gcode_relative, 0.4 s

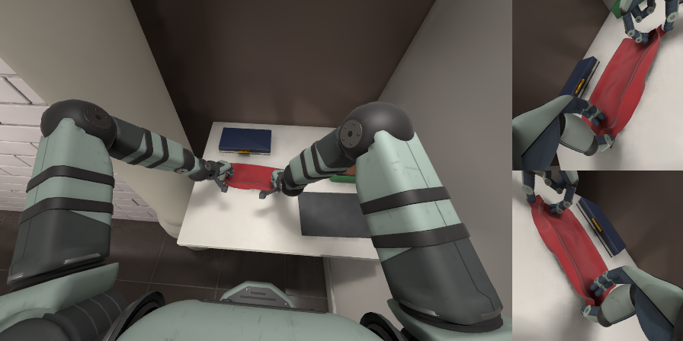R 518 -40 19, 0 1 -100, 98 19 0, 25, tips 12 21 104, 20 58 105, 5 59 105, -8 34 55. L 540 158 20, 0 0 -100, -93 37 -1, 25, tips 13 -21 104, 20 -58 105, 5 -58 105, -8 -34 55. Base. Head 5 54. Camera 128 7 670, 58 5 -81, 8 -100 0

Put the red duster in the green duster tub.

T1 G91 G1 X-3.1 Y-0.1 Z1.8 A0.0 B0.0 C0.0 S35.6
T1 M100 (thumb) 0.3 -6.0 0.1
T1 M100 (index) 0.0 6.1 0.0
T1 M100 (middle) 0.0 5.4 -0.2
T2 G91 G1 X-2.7 Y0.4 Z1.6 A0.0 B0.0 C0.0 S24.6
T2 M100 (middle) -0.2 1.4 -0.1
